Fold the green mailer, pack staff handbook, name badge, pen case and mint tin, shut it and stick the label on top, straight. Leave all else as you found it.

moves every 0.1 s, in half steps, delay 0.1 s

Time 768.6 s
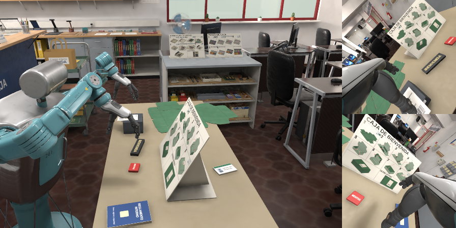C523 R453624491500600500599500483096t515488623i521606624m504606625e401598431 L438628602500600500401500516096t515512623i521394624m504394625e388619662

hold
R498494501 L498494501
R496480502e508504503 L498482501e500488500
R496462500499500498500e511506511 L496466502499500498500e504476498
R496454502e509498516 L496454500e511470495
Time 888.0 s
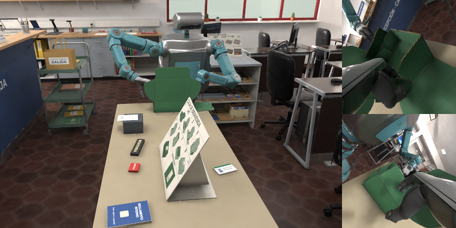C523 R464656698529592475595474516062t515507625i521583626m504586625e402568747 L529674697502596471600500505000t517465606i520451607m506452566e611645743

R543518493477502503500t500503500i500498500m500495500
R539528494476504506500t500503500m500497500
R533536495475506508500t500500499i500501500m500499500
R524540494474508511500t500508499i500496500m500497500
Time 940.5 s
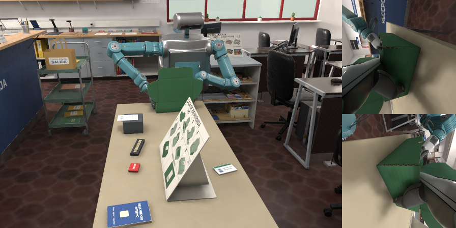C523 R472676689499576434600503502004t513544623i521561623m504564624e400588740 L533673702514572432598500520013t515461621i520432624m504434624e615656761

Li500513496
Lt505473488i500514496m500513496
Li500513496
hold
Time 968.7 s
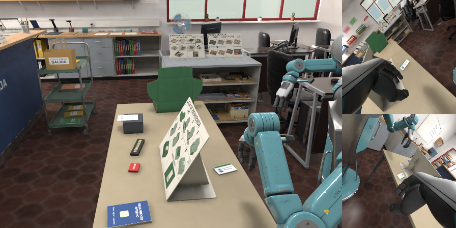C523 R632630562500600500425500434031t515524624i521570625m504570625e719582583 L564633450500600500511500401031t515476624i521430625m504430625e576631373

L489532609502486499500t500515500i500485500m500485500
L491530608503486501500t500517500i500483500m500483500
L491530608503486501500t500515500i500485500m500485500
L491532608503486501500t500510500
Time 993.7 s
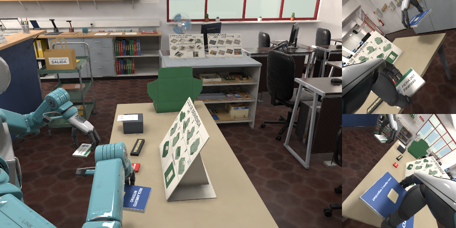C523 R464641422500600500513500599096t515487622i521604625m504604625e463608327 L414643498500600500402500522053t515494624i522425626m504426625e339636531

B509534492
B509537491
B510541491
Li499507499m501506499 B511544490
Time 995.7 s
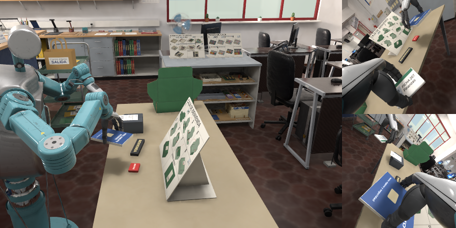C523 R436640522500600500533500595096t514487622i521604625m504604625e417608426 L402643607500600500409500541053t515494625i521425625m504427626e335636651

B519574483
B519573483
Lt501488500m500505498 B518572484
Rt501508502i500491502m500499500 B518572484
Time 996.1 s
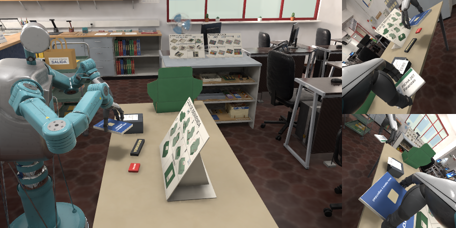C523 R432640550500600500538500593096t514487622i521604625m504604625e408608455 L402643635500600500411500545053t515494625i521425625m504427626e337636683

B518572483
B518571483
B518570484
B517569484
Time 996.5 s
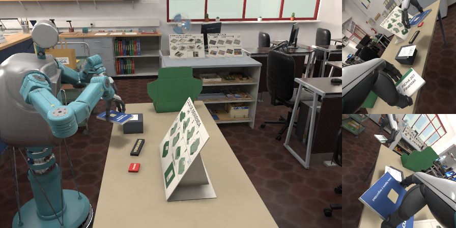C523 R429640576500600500542500591096t515487622i521604625m504604625e401608483 L404643663500600500413500550053t515495625i521426625m504427625e342636714

B517568484
B517566485
B516564486
B515561486
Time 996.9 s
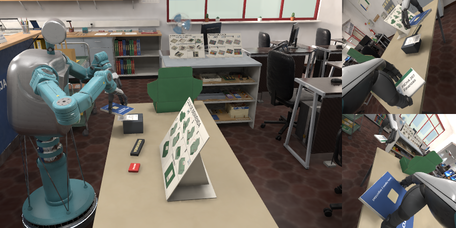C523 R428640601500600500546500589096t515487622i521604625m504604625e395608509 L407643690500600500416500554053t515495625i521426625m504427625e347636744

B515559486
B514557487
B514555487
B513552488
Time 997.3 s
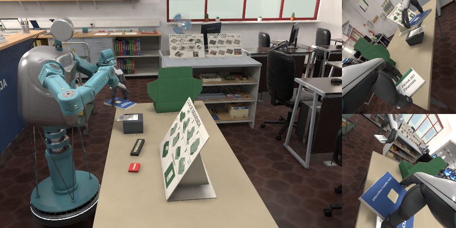C523 R428641623500600500550500587096t515487622i521604625m504604625e391608533 L410643712500600500418500557053t515495625i521426625m504427625e353636769

B512549489
B511546490
B511543490
B510540490
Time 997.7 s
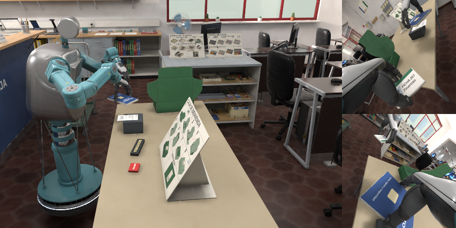C523 R428640641500600500553500585096t515487622i521604625m504604625e389608553 L414643731500600500420500560053t515495625i521426625m504427625e359636790

B509537491
B508533493
B507529494
B506526494
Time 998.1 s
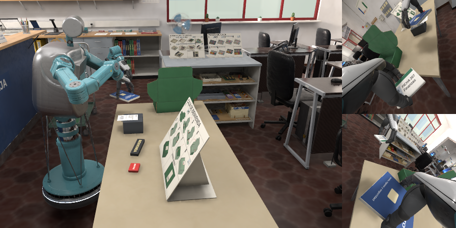C523 R429640654500600500555500584096t515487622i521604625m504604625e388608568 L417643744500600500422500562053t515495625i521426625m504427625e364636806

B505522494
B505518496
B504514497
B503511498
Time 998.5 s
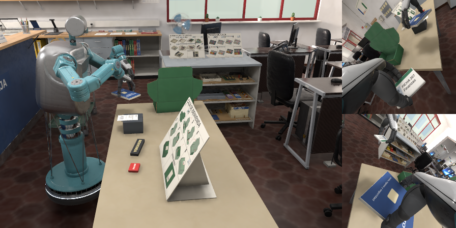C523 R430640662500600500556500583096t515487622i521604625m504604625e387608577 L419643752500600500422500563053t515495625i521426625m504427625e367636815

B501507498
hold
B501503497
B503508492
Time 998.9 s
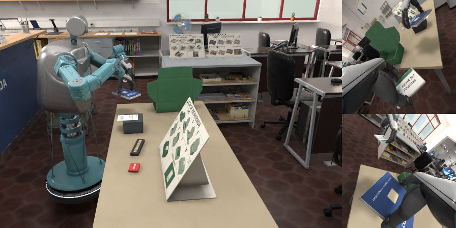C523 R430640664500600500557500582096t515487622i521604625m504604625e387608580 L420643754500600500423500564053t515495625i521426625m504427625e368636818

B505515485
Rt499507502 B507522479
B510528473
B512534467
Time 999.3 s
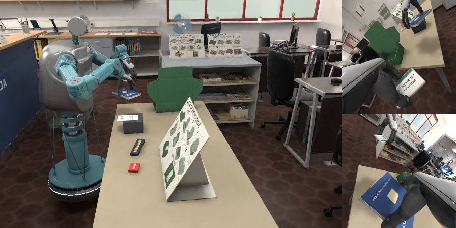C523 R430640666500600500561500579096t515486622i521603625m504604625e383608583 L424643756500600500426500567053t515495625i521426625m504427625e374636822

Rt500515504i500487503m500493501 B514539461
B516544456
B518549451
B519553447
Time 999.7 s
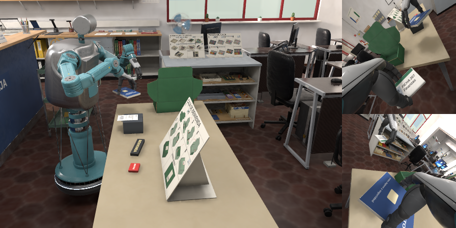C523 R430640671500600500570500571096t514486622i522602625m504602625e374608594 L435643761500600500435500576053t515495625i521426625m504427625e392636832

B521557444
B523560440
B524562437
B525564435
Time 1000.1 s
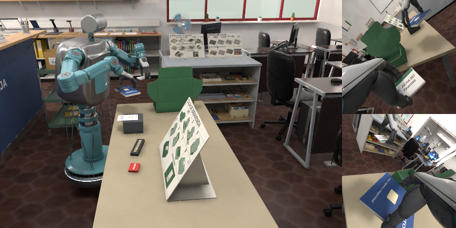C523 R430640678500600500582500558096t514485622i522602625m504602626e362608611 L452643766500600500449500586053t515495625i521426625m504427625e421636843

B525566434
B526567432
Rt501515504i499489502m500496500 B526567432
B526567432
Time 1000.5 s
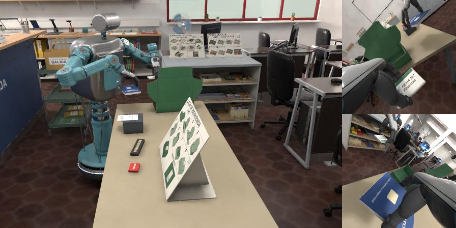C523 R433640686500600500592500540096t514485622i522602625m504602626e353608634 L472643768500600500468500595053t515495625i521426625m504427625e457636849

B526566433
Lt499487499 B525565435
B524563437
B523560439
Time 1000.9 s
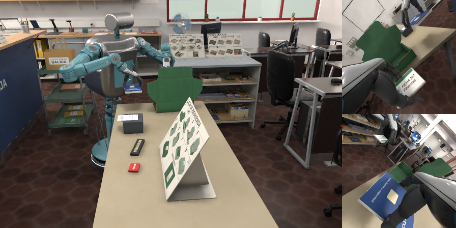C523 R437641693500600500598500521096t515485622i521601625m504602625e348608659 L492643765500600500488500599053t515494624i521426625m504427625e494636848

B521557443
B520554447
B518549451
B516544455
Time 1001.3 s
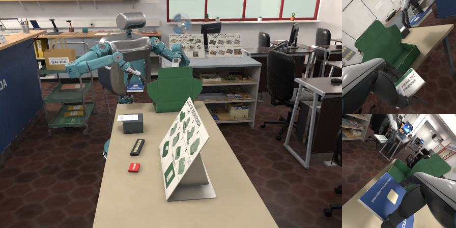C523 R442640698500600500600500504096t515485622i521601625m504602625e348608680 L508643760500600500505500600053t514494624i521426625m504426625e525636841

Lt501488500 B514539460
B512535466
B510529472
B508522478
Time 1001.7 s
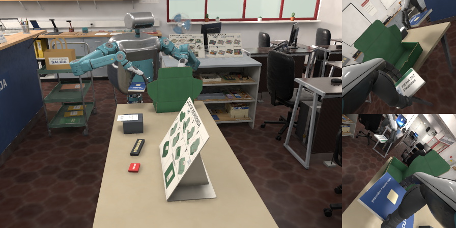C523 R445640701500600500600500492096t515485622i521601625m504602625e350608695 L518643755500600500516500599053t514494624i521426625m504426625e546636833

B505516484
B503510490
hold
Rt502515504
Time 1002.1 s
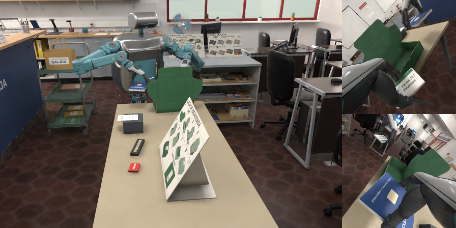C523 R447640702500600500599500488096t515485622i521601625m504602625e352608701 L522643753500600500521500598053t514495624i521426625m504426625e555636829

hold
hold
hold
hold
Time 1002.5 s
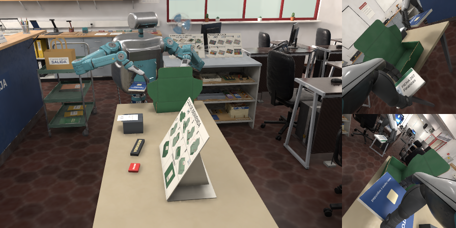C523 R446640702500600500599500488096t516485622i521601625m504602625e352608701 L522643753500600500520500598053t514495624i521426625m504426625e555636829

R503500501500502500500 L505498502500498500500
R524502505500516500500 L532494515500484500500t502487500
R545504509500530500500 L561492526500470500500
R557504511500538500500t499516504 L578490535500466500500
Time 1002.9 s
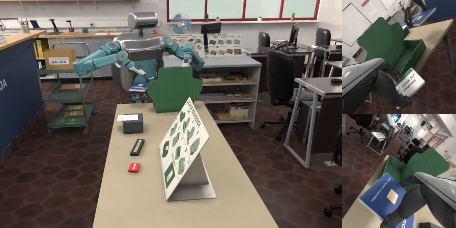C523 R450641702500600500598500481096t516485622i521601625m504602625e354609700 L526642755500600500513500599053t515494624i521426625m504427625e555635831

R557504513500540500500 L575488534500468500500
R557504513499540498500 L548492521500480500500
R557504513497538499500 L518496507
R557504511498538501500
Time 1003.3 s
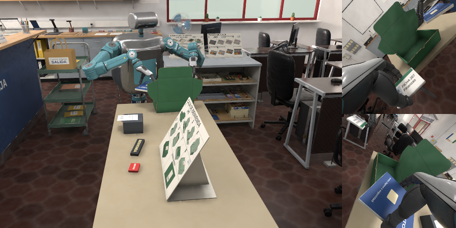C523 R462642705500600501589500454096t515485622i521601625m504602625e371615695 L538641760500600500495500600053t516494624i521426626m504427625e557630843

R557506511500540500500
R557506511500540500500
R557506511500538500500
R556504513500538500500e592498507
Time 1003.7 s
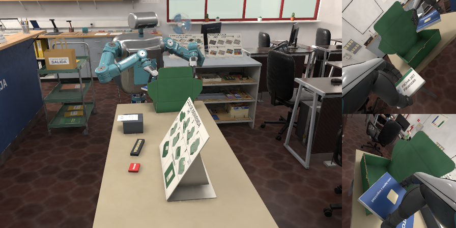C523 R474643707500600501572501430096t515485622i521601625m504602625e391619693 L538640760500600500495500600053t516494624i521426626m504427625e557630843

R556504513499538498500e587478507
R557504513497538499500e585462506 L500500500
R557506511498538501500e583456511
R557506511500540500500e581456516 Lt500488500
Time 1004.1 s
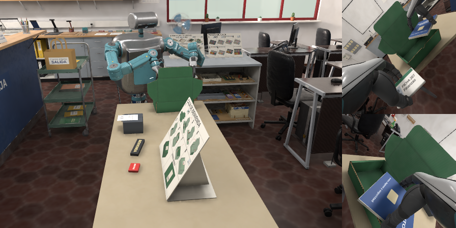C523 R486645710500600500550500413096t515485622i521601625m504602625e409615694 L538640760500600500495500600053t516494624i521426626m504427625e557630843

R557506511500538500500e578456521
R560508507500536500500e576458527
R561514500499532498500e569458530
R556534479499520498500e545474524
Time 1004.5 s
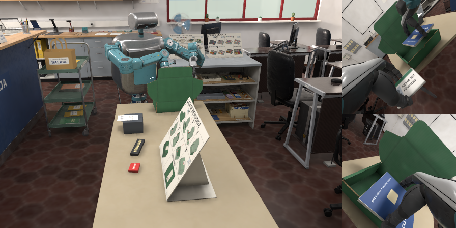C523 R498647711499600500524500403096t515485622i521601625m504602625e426606699 L538640760500600500495500600053t516495624i521426626m504427625e557630842

R548548458e521498515
R528538464
hold
hold
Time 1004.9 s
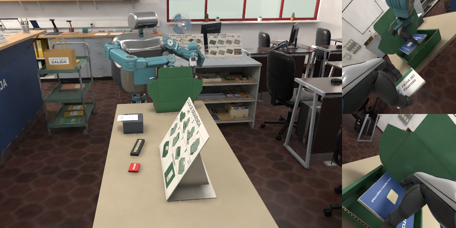C523 R506654705500600500518500402096t515485622i521601625m504602625e433604703 L538641760500600500495500600053t516495624i521426626m504427625e557630843

hold
hold
R502526495 Lt499487500
R504552490
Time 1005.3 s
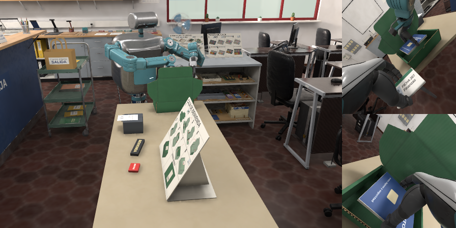C523 R506655705500600500519500402096t515485622i521601625m504602625e433604703 L538640760500600500495500600053t515495624i521426626m504427625e557630843

R504566490497500499500
R504566494
R501562497497500499500e501526508
R500554500
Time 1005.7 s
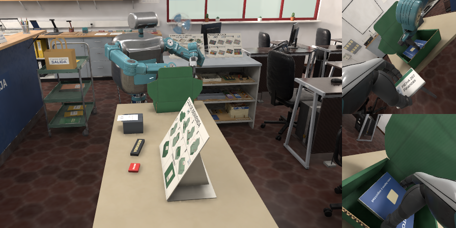C523 R507668703500600499519499402096t515485622i521601625m504602625e433611704 L538640760500600500495500600053t514494624i521426626m504427625e557630843

R500542500
R500534500
R500518500
hold
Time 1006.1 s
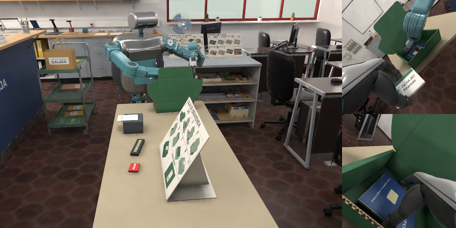C523 R507677703500600498519498402096t515485622i521601625m504602625e433615706 L538640760500600500495500600053t514494624i521426626m504427625e557630843

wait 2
R500502500t500508502i500495501m500498500
Rt500499500i500499500m500499500
Ri500501500m500501500
Rt500499499i500502500m500502500
Rt500498499i500502500m500503500
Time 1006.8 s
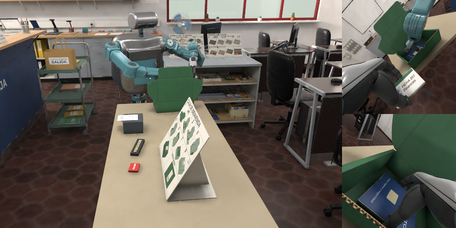C523 R507677703501600498519498402096t515483621i521602625m504602625e433616706 L538640760500600500495500600053t514494624i521426626m504427625e557630843

Rt500498498i500502499m500504500
R500502500500500500500t500494496i500508496m500511497 Lt501487500
Rt500498498i500508496m500512496
R500500500t502501500i500511495m500507497
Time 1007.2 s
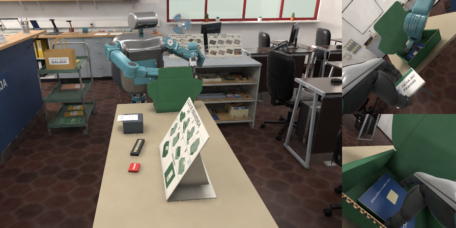C523 R507677703501600498519498402096t515480619i521604625m504607624e433616706 L538640760500600500495500600053t514494624i521426626m504427625e557630843

Ri500508496m500501499
Rt501501501i500506497m500498500
Rt499501501
Rt501500500
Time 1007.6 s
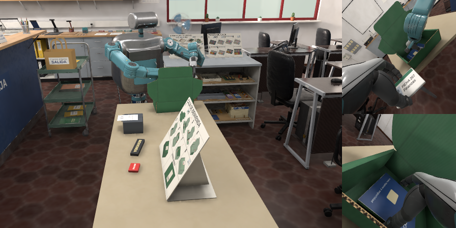C523 R507677703501600498519498402096t517481619i521610622m504614621e433616706 L538640760500600500495500600053t515494624i521426626m504427625e557630843

Rt499501500
R500492500
R500478500
R498456501
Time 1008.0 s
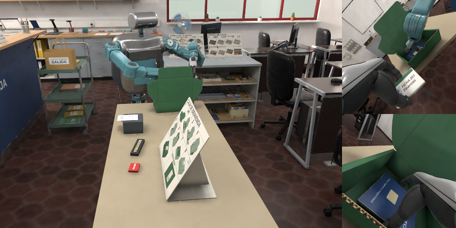C523 R507677703501600498519498402096t516482620i521610622m504613621e433616706 L538640760500600500495500600053t515494624i521426626m504427625e557630843

R499430503
R499414507e502452488
R499408513e505448491
R478424509501492502500e483458479
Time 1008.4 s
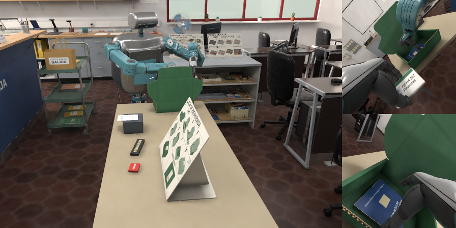C523 R507664704501600498519498402096t515482620i521610622m504613621e433609704 L538640760500600500495500600053t515494624i521426626m504427625e557630843

R443454498501476502500e438474457
R416476486501466502500e401484444
R406482483501462502500e385486449
R407482485501460502500e380484457 L485502485500498500500
